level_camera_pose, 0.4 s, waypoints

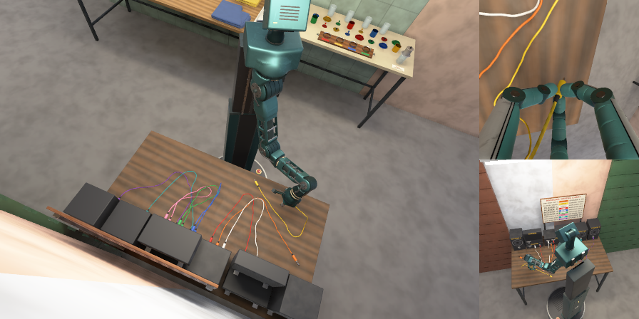R 397 1249 438, 13 97 23, 74 -24 63, 6, tips 0 -12 151, 9 5 150, -10 6 151. Base. Camera 1374, 10 88 47, 99 -11 0
R599812360513597523574476563006t500500500i500500500m500500500 B500500500

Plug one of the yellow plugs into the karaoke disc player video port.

R615793344536592488582474551010t500519489i477485482m524486482
